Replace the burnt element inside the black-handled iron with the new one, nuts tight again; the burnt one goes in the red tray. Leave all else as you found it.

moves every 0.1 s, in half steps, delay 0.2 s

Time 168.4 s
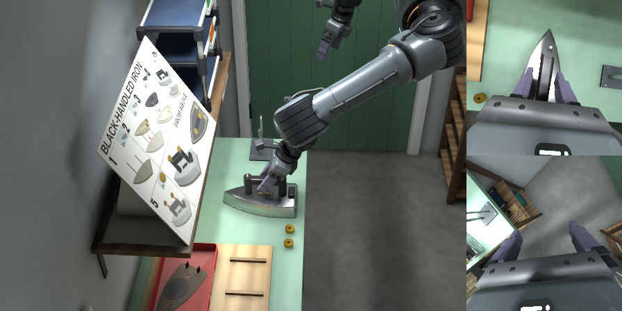C541 R560789708473596503555513583094e612673757 L501821588450586507514500599050e523711522

hold
L502484499500500496492
L502466499499498491500
L502444496499496487500
L511432488497496481500
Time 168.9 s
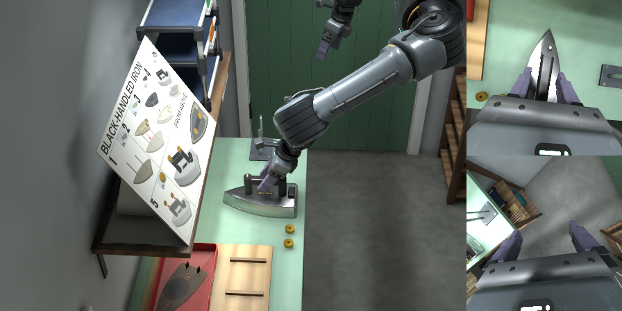C541 R560789708473596503555513583094e612673757 L501818588452588507513500599050e523710521

L528444458496498474500
L544470424494498468500
L554492406496500467500e532468430
L555508408498500471500e538476429
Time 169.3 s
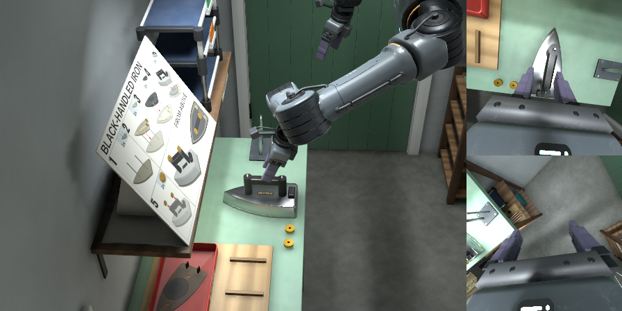C541 R560789708473596503555513583094e612673757 L506807581467594504512500599042e523704515

L550536418496500472500
L542560436496500472500
L524572463498500478500
L510572486498500485500
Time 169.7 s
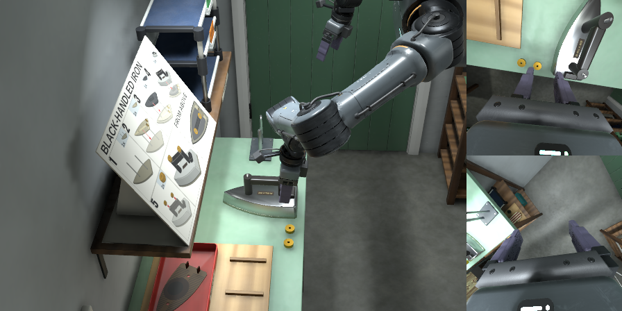C541 R560789708473596503555513583094e612673757 L517811562489599501511500599042e531700501

L504554500499500491500
L501532502500500496500
L499514498
hold
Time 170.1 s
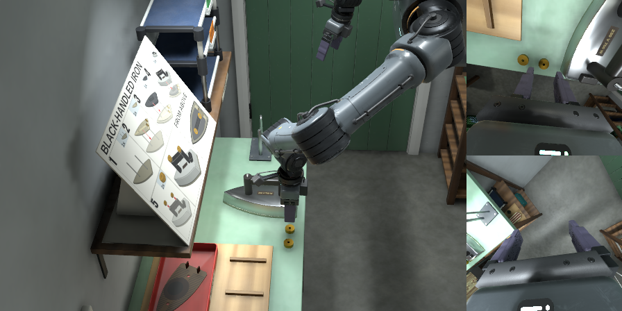C541 R560789708473596503555513583094e612673757 L519824560499600500511500599042e531707503

hold
hold
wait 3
L500518500
L500538500
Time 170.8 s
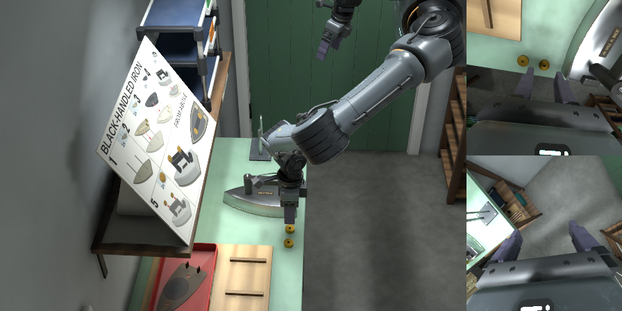C541 R560789708473596503555513583094e612673757 L519826559499600500511500599042e531708504

L500554500e497526521
L500560500502500499500
L500550500
L500532500
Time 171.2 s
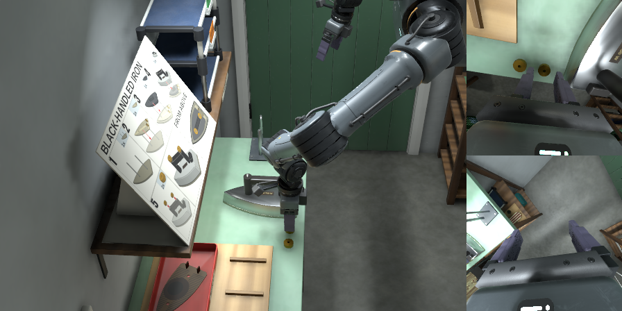C541 R560789708473596503555513583094e612673757 L519835559500600500511500599042e531711507

L500514500
hold
L500500500
L500500500500500500460
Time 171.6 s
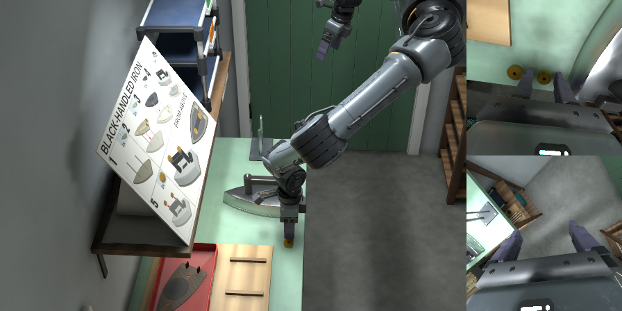C541 R560789708473596503555513583094e612673757 L519841559500600500511500599042e531716509

L500500500500500500460
L500500500500500500460
L500500500500500500462
hold
hold
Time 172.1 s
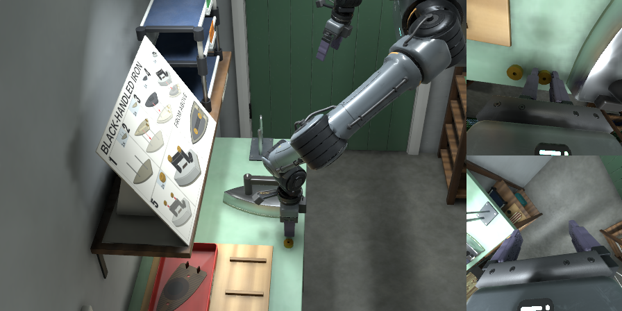C541 R560789708473596503555513583094e612673757 L519841559500600500511500599025e531716509

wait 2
L500482500500498500500
L500462500500490500500
L497444499500460500500
L499434498499428498500
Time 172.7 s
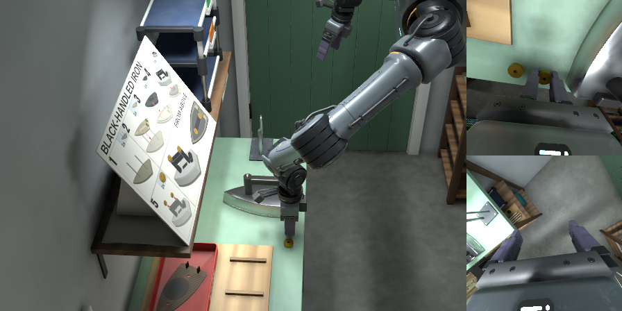C541 R560789708473596503555513583094e612673757 L519838560500600501510499600025e531715509

L502426499499408498500e513476468
L500422500500398500500e512474471
L498420501500394500500e512476474
L498422501499392498500e509478477
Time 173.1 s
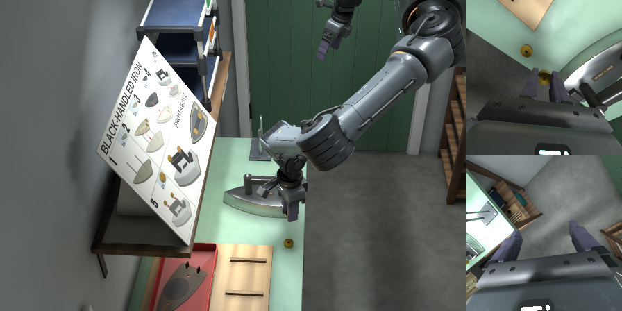C541 R560789708473596503555513583094e612673757 L519823559500600500455500589025e534710502

L493430507499392498500e502482489
L484440515499392498500e494488502
L472458530500392500500e482498521
L458474546500392500500e471506540
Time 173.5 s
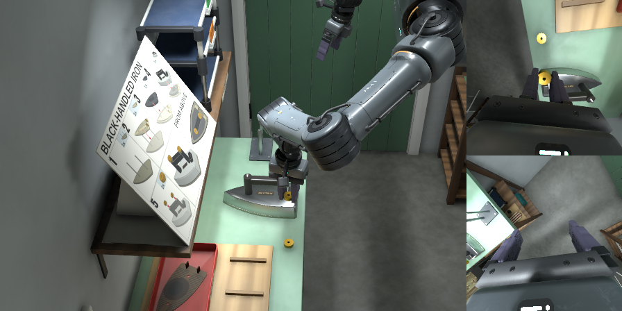C541 R560789708473596503555513583094e612673757 L518806560500600500404500528025e536705497

L446488560500392500500e458502557
L437496566500392500500e454500569
L434500568500392500500e456498576
L436502567500394500500e461498577
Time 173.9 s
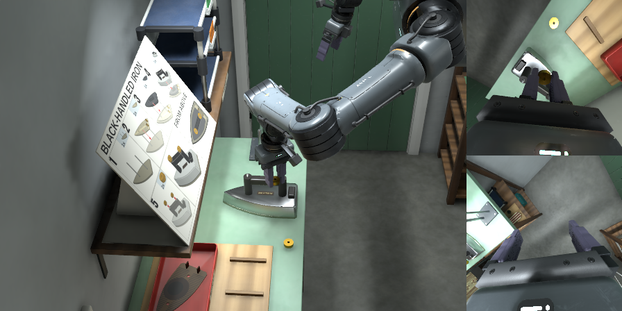C541 R560789708473596503555513583094e612673757 L508802571500600500414500450025e530705505

L441500561500406500500e472504568
L452500552501420502500e481512557
L468502535501444502500
L481502522500466500500
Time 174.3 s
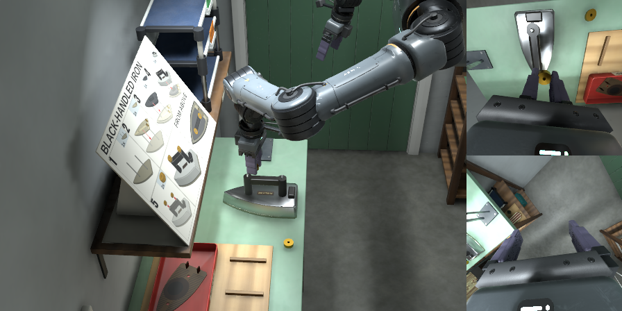C541 R560789708473596503555513583094e612673757 L494802585500600500471500404025e521705521

L489500509500484500500
hold
hold
L502500499500500500500
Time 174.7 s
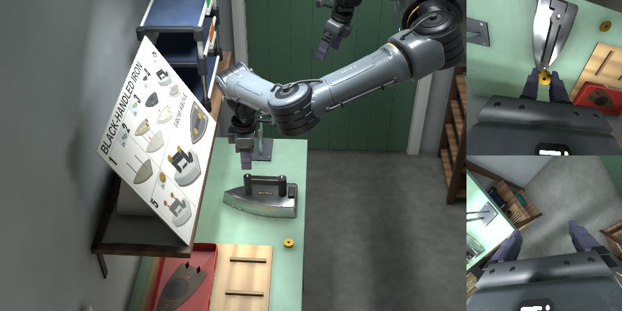C541 R560789708473596503555513583094e612673757 L491802589500600500494500400025e520707528

hold
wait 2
L500516500
L500532500
L501536502
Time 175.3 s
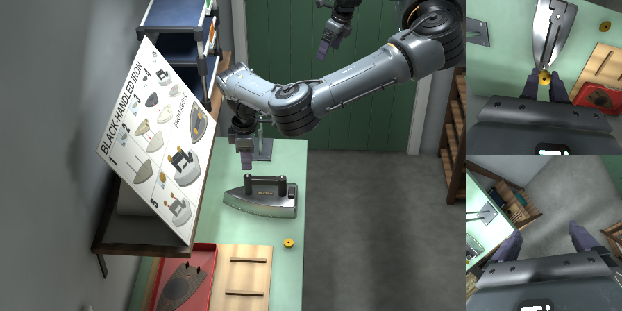C541 R560789708473596503555513583094e612673757 L491802589500600500494500400025e520707527

L501530502
L500522500
L500512500
hold
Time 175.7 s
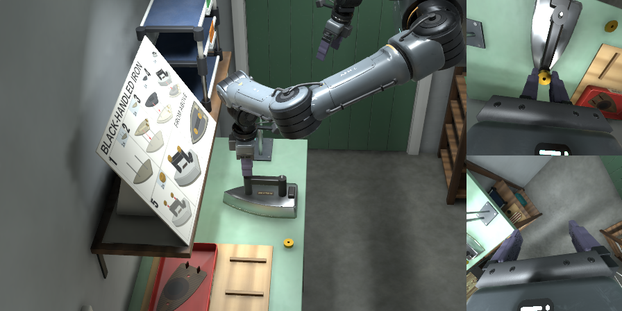C541 R560789708473596503555513583094e612673757 L491809589500600500494500400025e520711529

hold
L500500500
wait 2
L500504500
L500508500500508500500
L500506500500550500500
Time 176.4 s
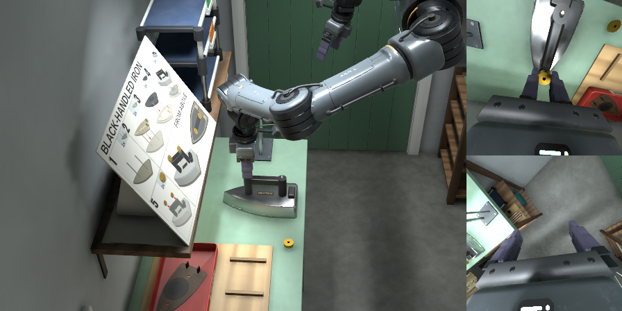C541 R560789708473596503555513583094e612673757 L491811589500600500494500400025e521712529

L500502500500594500500e490474506
L500500500500614500500
L500500500500618500500
L501500502500618500500e489468509
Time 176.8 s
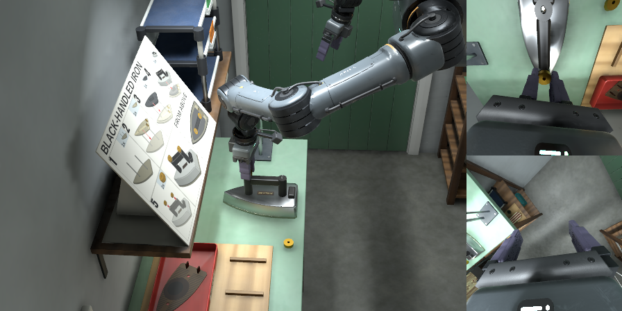C541 R560789708473596503555513583094e612673757 L491812589500600500458500409025e520710530

L501500502500618500500
L501502502500618500500
L501502502500618500500e488466519
L501502502500618500500
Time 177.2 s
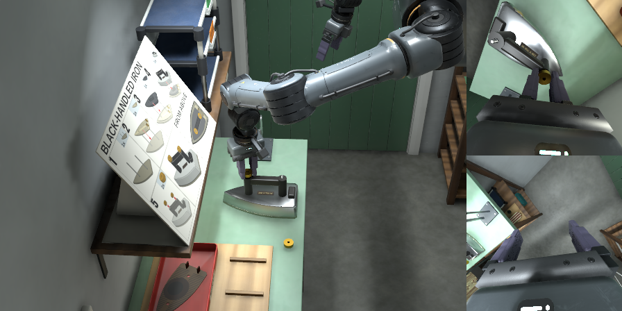C541 R560789708473596503555513583094e612673757 L491812589500600500403500476025e517703533

L501502502500618500500
L501502502500618500500e493466519
L501502502500618500500
L501502502500618500500
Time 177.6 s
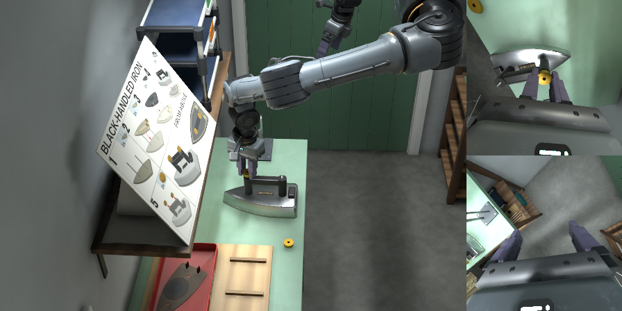C541 R560789708473596503555513583094e612673757 L491812589500600500421500561025e515696537

L501502502500618500500e497482514
L501502502500620500500e499498506
L501502502500618500500e500504500
L501502502500618500500e500504500
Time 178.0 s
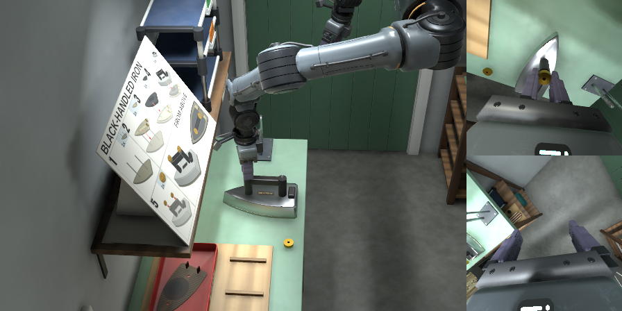C541 R560789708473596503555513583094e612673757 L491812589500600500498500600025e514690541

L502502499500618500500e500498500
L500502500500618500500e500502500
L500502500500618500500e501506497
L500502500500618500500e501506497
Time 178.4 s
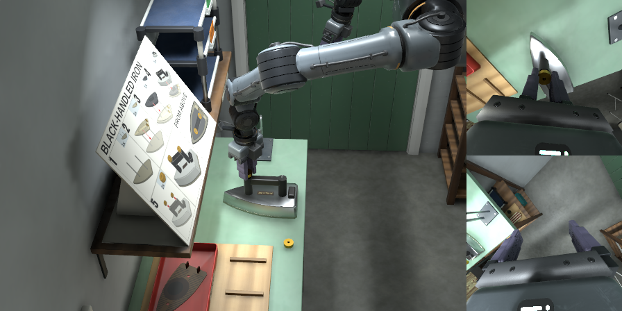C541 R560789708473596503555513583094e612673757 L491812589500600500577500564025e514690541

L500502500500618500500e499500503
L500502500500618500500e498494508
L500502500500612500511
L500502500500570500500
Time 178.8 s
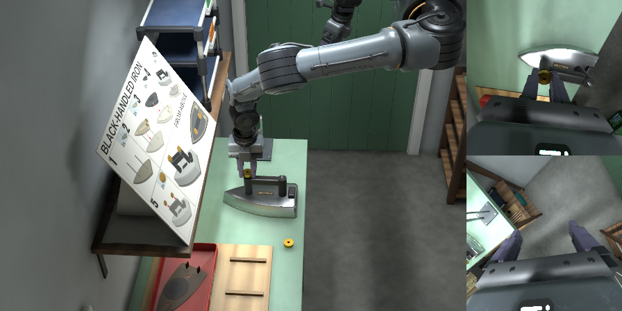C541 R560789708473596503555513583094e612673757 L491812589500600500598500480025e514690541

L500502500500524500500
hold
hold
hold
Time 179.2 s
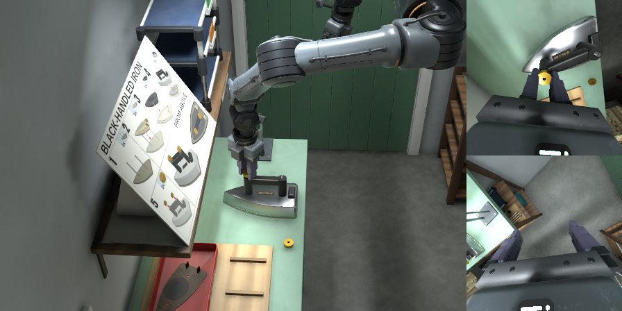C541 R560789708473596503555513583094e612673757 L491812589500600500574500432025e513688543

hold
hold
L501500502500450500500e507532470
L501500502500400500500e512562452
L500500496500384500500
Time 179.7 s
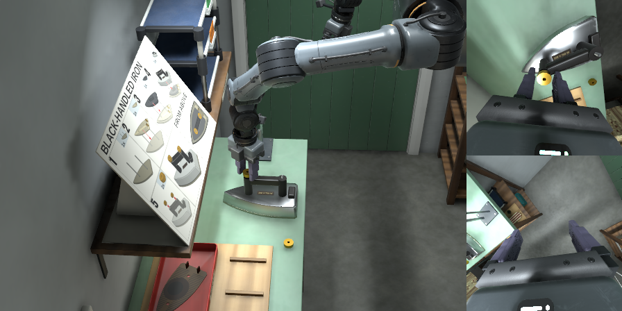C541 R560789708473596503555513583094e612673757 L491812589500600500574500433036e513688543

L499498498500382500500
L500500500500382500500
L500500500500382500500
L500500500500382500500
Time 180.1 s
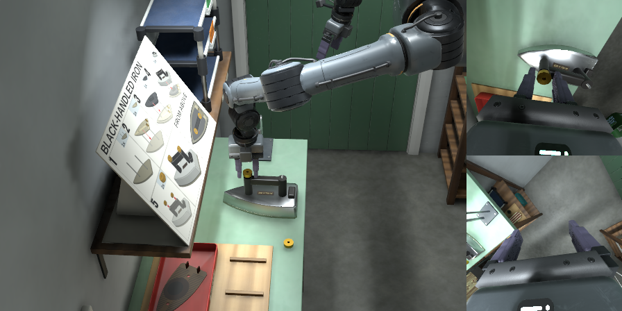C541 R560789708473596503555513583094e612673757 L491812589500600500600500508036e516699535

L498500501500382500500
L500500500500382500500
L500500500499382498500e506520498
L500500500499382498500
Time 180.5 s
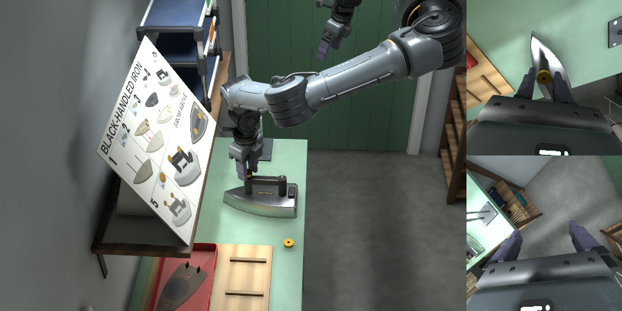C541 R560789708473596503555513583094e612673757 L491812589500600500556500583036e518706531

L498500501500382500500
L502502499500382500500
L502500499500382500500
L500500500500382500500
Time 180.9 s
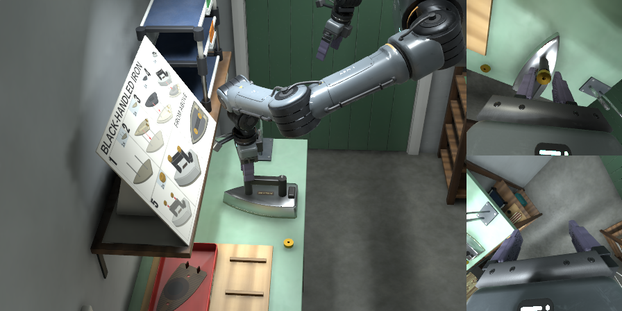C541 R560789708473596503555513583094e612673757 L491812589500600500470500595036e520712530

L500500500500382500500e509520499
L500500500500382500500e501506502
L498500501500382500500e501504502
L498500501500382500500e501504502
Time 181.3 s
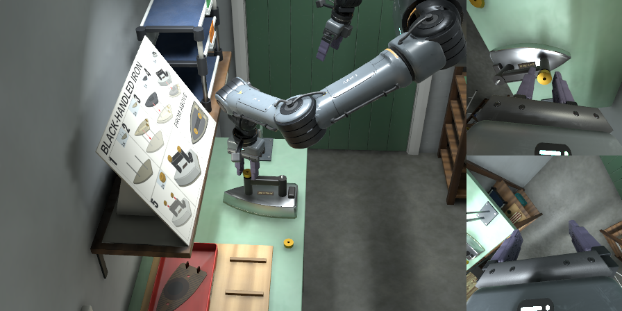C541 R560789708473596503555513583094e612673757 L491812589500600500407500536036e523717529

L500500500500382500500e498498504
L500500500500382500500e498496501
L500498500500382500500e500498500
L500500500502382499500e500502500
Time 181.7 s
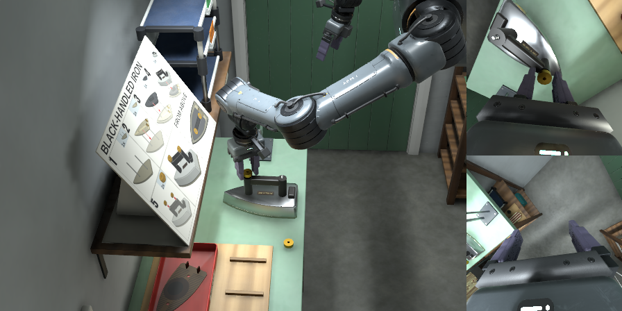C541 R560789708473596503555513583094e612673757 L491812589500600500414500450036e523718529

L500500500502390499464e500502500
L502500499500430500500
L500500500
L500500500500496500500
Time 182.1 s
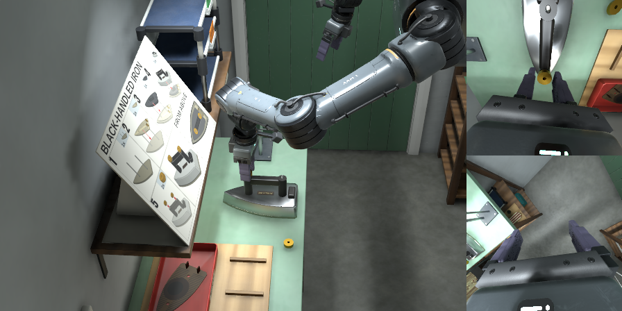C541 R560789708473596503555513583094e612673757 L491812589500600500483500401036e523718529

hold
hold
L500500500
hold
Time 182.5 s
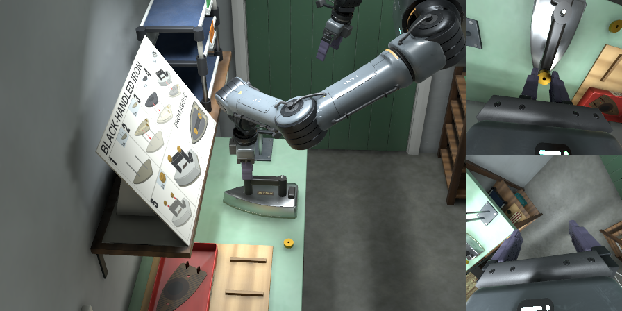C541 R560789708473596503555513583094e612673757 L491812589500600500494500400025e524718529

hold
L500500500500550500500
L500500500500600500500
L500500500500618500500e484470508
L500500500500618500500
L500500500500618500500
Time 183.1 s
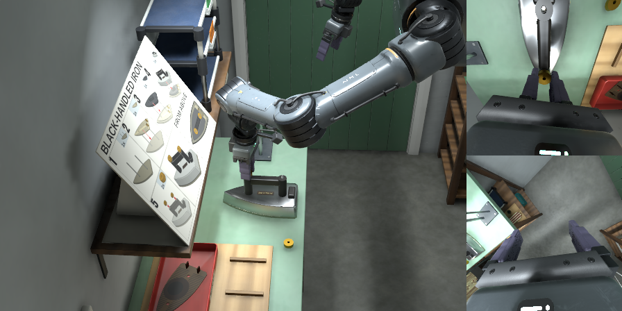C541 R560789708473596503555513583094e612673757 L491812589500600500458500409025e523716529

L500500500500618500500
L500500500500618500500e486468511
L500500500500618500500
L501500502500618500500
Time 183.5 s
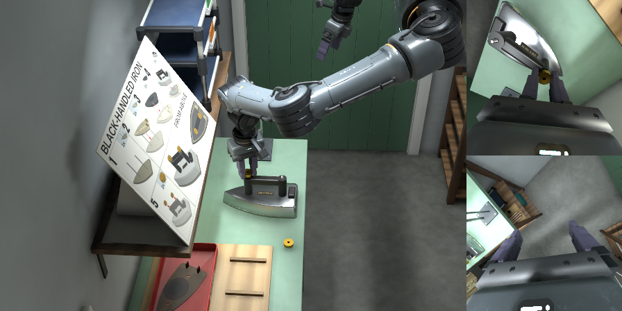C541 R560789708473596503555513583094e612673757 L491812589500600500403500476025e520710530

L501500502501618502500
L501500502501618502500e488466515
L501500502500620500500
L501500502500620500500
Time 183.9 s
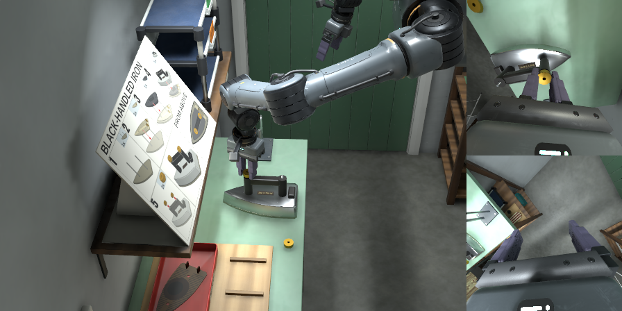C541 R560789708473596503555513583094e612673757 L491812589500600500420500560025e517703532

L501500502501618502500
L500500500501618502500e491462523
L500500500500618500500
L500500500500618500500
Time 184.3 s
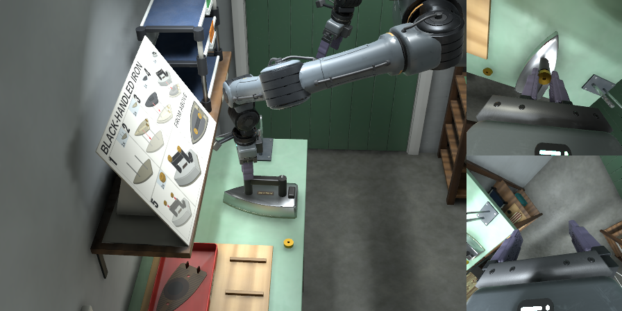C541 R560789708473596503555513583094e612673757 L491812589500600500498500600025e515696537

L500500500500618500500e498490508
L500500500500618500500e501504497
L500502500500618500500e501504497
L500502500500618500500e499500503
